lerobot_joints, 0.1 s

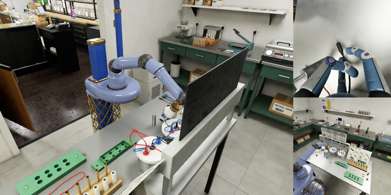R joints 3 63 5 63 -6 83 -2, 540 -12 19, -48 -3 -88, 88 7 -48, 29, tips 0 28 100, 17 9 146, -17 9 146. Torso joints 580. Base. Camera 1103 -832 794, -56 65 -51, 75 66 2
{"j1.pos": 2.8, "j2.pos": 63.4, "j3.pos": 4.5, "j4.pos": 62.6, "j5.pos": -5.6, "j6.pos": 82.7, "j7.pos": -1.8, "grip.pos": 20, "thumb_x.pos": 0.0, "thumb_y.pos": 28.1, "thumb_z.pos": 100.2, "index_x.pos": 17.2, "index_y.pos": 9.4, "index_z.pos": 146.3, "middle_x.pos": -17.4, "middle_y.pos": 8.9, "middle_z.pos": 146.4, "t1.pos": 580.0, "forward.pos": 0.0, "left.pos": 0.0, "turn_left.pos": 0.0}

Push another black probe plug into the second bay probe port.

{"j1.pos": 2.8, "j2.pos": 61.1, "j3.pos": 4.6, "j4.pos": 63.1, "j5.pos": -5.4, "j6.pos": 84.2, "j7.pos": -1.9, "grip.pos": 31, "thumb_x.pos": 0.0, "thumb_y.pos": 28.0, "thumb_z.pos": 100.3, "index_x.pos": 25.0, "index_y.pos": 20.0, "index_z.pos": 149.9, "middle_x.pos": -23.8, "middle_y.pos": 18.7, "middle_z.pos": 149.9, "t1.pos": 579.7, "forward.pos": -0.1, "left.pos": 0.0, "turn_left.pos": 0.0}
